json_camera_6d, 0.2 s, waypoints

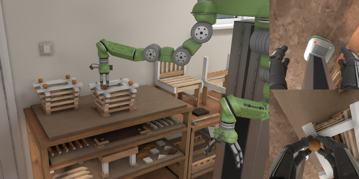R -191 -24 1726, -1 95 32, -13 -32 94, 6, tips 19 -9 148, 18 13 147, -18 16 147, -18 -15 147. L 396 304 1212, -1 95 33, -77 -21 60, 126, tips 18 74 147, 18 -74 147, -18 -74 147, -18 74 147. Base. Camera 770, 1 -95 -33
{"right": {"position": [-0.191, -0.024, 1.726], "rotation": [-0.991, 0.037, -0.128, -0.133, -0.322, 0.937], "gripper": 0.006, "thumb": [0.019, -0.009, 0.148], "index": [0.018, 0.013, 0.147], "middle": [-0.018, 0.016, 0.147], "ring": [-0.018, -0.015, 0.147]}, "left": {"position": [0.396, 0.304, 1.212], "rotation": [-0.638, 0.249, -0.729, -0.770, -0.213, 0.602], "gripper": 0.126, "thumb": [0.018, 0.074, 0.147], "index": [0.018, -0.074, 0.147], "middle": [-0.018, -0.074, 0.147], "ring": [-0.018, 0.074, 0.147]}, "base": [0.000, 0.000, 0.000]}

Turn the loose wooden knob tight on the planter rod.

{"right": {"position": [-0.191, -0.024, 1.728], "rotation": [-0.967, -0.089, 0.240, 0.256, -0.312, 0.915], "gripper": 0.000, "thumb": [0.019, 0.001, 0.142], "index": [0.018, -0.003, 0.140], "middle": [-0.018, 0.001, 0.141], "ring": [-0.018, 0.000, 0.141]}, "left": {"position": [0.396, 0.304, 1.213], "rotation": [-0.638, 0.248, -0.729, -0.770, -0.213, 0.602], "gripper": 0.126, "thumb": [0.018, 0.074, 0.147], "index": [0.018, -0.074, 0.147], "middle": [-0.018, -0.074, 0.147], "ring": [-0.018, 0.074, 0.147]}, "base": [0.000, 0.000, 0.000]}
